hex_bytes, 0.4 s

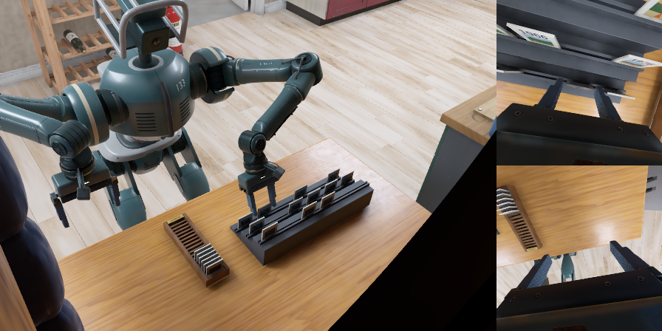R -336 767 703, 0 100 0, -82 0 -58, 110. L 78 959 911, 20 94 -28, -82 0 -58, 59. Base. Camera 1772, 2 66 75, 100 -3 0

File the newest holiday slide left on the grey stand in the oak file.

8008008008008008000007F47FC7FB7FB81D7FD997800800800
